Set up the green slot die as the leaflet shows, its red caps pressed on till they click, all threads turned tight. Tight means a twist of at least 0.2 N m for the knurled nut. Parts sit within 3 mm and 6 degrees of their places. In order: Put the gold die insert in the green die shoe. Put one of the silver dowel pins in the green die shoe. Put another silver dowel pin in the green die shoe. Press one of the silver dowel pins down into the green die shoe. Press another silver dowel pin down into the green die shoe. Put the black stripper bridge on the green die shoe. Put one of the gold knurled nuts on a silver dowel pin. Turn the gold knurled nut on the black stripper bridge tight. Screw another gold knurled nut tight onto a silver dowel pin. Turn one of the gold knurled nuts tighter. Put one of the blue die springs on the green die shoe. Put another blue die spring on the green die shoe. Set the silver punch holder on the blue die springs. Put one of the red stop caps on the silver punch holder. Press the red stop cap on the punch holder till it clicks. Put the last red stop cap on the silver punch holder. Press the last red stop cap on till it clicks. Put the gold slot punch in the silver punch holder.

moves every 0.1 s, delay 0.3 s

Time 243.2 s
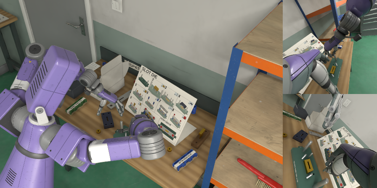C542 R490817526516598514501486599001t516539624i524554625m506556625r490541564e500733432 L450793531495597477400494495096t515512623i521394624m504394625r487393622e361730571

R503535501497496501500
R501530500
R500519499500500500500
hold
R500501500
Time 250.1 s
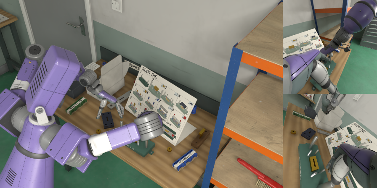C542 R491827529504600506489494599000t521544580i517547624m506543574r490540566e498728450 L451790523499585447403486480096t515512623i521394624m504394625r487393622e360732572

L514472493454473513500e495512503
L517470501450471516500e494512503
L519471510448471518500e494513503
L521472520445470520500e493513503
L520479529442469522500e492515503
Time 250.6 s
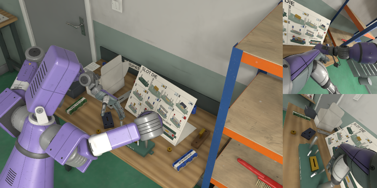C542 R491827529504600506489494599000t521544580i517547624m506543574r490540566e498728450 L458775513523528407424446465096t515512623i521394624m504394625r487393622e358737574

L519487538439469524500e493513502
L516496543439470524500
L512507547438470524500
L506518548437470524500
L501527546437471524500
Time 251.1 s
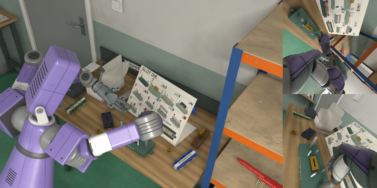C542 R491827529504600506489494599000t521544580i517547624m506543574r490540566e498728450 L471760527575460447464408517096t515512623i521394624m504394625r487393622e354744575

L495534539439472523500
L490539533440472522500
L485542525441473522500
L481543518443473521500
L479539510448474519500
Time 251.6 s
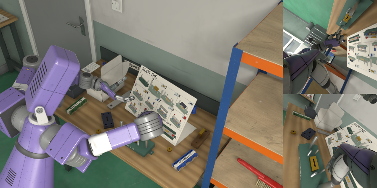C542 R491827529504600506489494599000t521544580i517547624m506543574r490540566e498728450 L474772556593494536464462586096t515512623i521394624m504394625r487393622e350751576

L477536504450474519500
L477531498455476518500
L478527493458478517500
L480523491463480515500
L482518490467482514500
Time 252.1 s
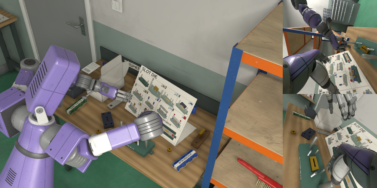C542 R491827529504600506489494599000t521544580i517547624m506543574r490540566e498728450 L462797565557572540424526560096t515512623i521394624m504394625r487393622e345755575

L484514489472485512500
L487510490477488511500
L489507491482491509500
L492504494487493506500
L495503496492495504500
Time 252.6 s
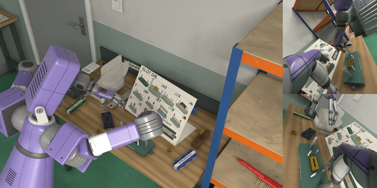C542 R491827529504600506489494599000t521544580i517547624m506543574r490540566e498728450 L450810558525597495404525508096t515512623i521394624m504394625r487393622e342759575

L498501498497498502500
hold
L500500500500500500500
L500500500
hold
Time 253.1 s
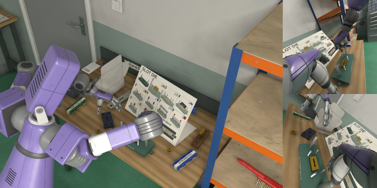C542 R491827529504600506489494599000t521544580i517547624m506543574r490540566e498728450 L446812554516596476401515492096t515512623i521394624m504394625r487393622e341760575

hold
Re501503498
Re503507494
Re504508491
Re505512489
Re505514489
R500500500e506518485
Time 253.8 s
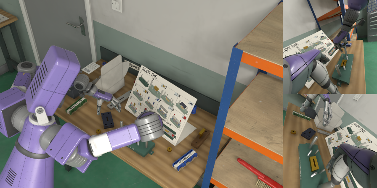C542 R491827529504600506489495599000t521544580i517547624m506543574r490540566e499730449 L446812554516596476401515492096t515512623i521394624m504394625r487393622e341760575

R497499495500499501500e504513485
R493497486500497502500e501501484
R486494475500495503500e499493478
R481492465500495503500e498492467
R478492458499495503500e496492462
